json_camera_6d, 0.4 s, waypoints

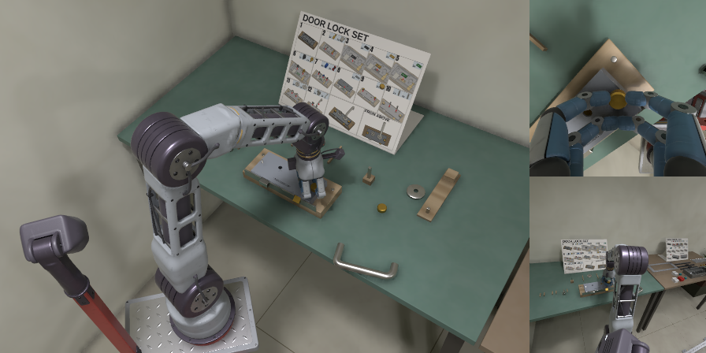R 122 34 1363, 10 63 77, 18 75 -63, 17, tips 19 -16 131, 18 17 131, -18 5 129, -18 -5 129. Base. Camera 1143, -10 -63 -77
{"arm": {"position": [0.122, 0.034, 1.363], "rotation": [0.979, -0.199, 0.037, 0.177, 0.755, -0.632], "gripper": 0.017, "thumb": [0.019, -0.016, 0.131], "index": [0.018, 0.017, 0.131], "middle": [-0.018, 0.005, 0.129], "ring": [-0.018, -0.005, 0.129]}, "base": [0.000, 0.000, 0.000]}

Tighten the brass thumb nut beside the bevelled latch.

{"arm": {"position": [0.119, 0.034, 1.365], "rotation": [0.995, -0.080, -0.063, 0.023, 0.777, -0.629], "gripper": 0.003, "thumb": [0.018, 0.004, 0.116], "index": [0.018, -0.013, 0.109], "middle": [-0.018, -0.020, 0.107], "ring": [-0.018, 0.021, 0.107]}, "base": [0.000, 0.000, 0.000]}
